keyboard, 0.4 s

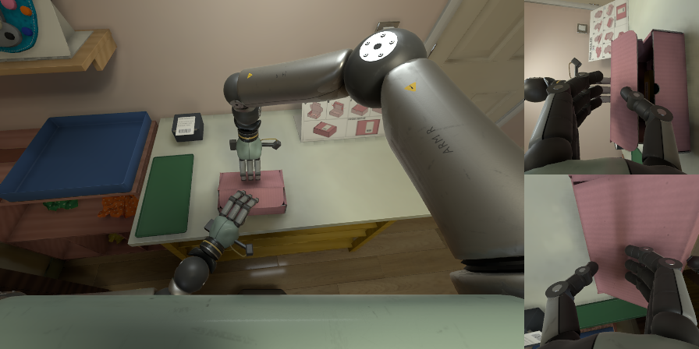R -39 581 422, 0 99 -12, 6 -12 -99, 39, tips 0 -29 145, 23 28 146, 0 28 147, -23 28 147. L -41 557 285, 53 9 85, -5 100 -8, 26, tips 0 23 145, 23 -21 146, 0 -21 146, -23 -22 147. Base. Head 0 55. Camera 710, 0 82 57, 100 0 0

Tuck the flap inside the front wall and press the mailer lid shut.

R> s1 L> a2 f17 w12 i4 l3
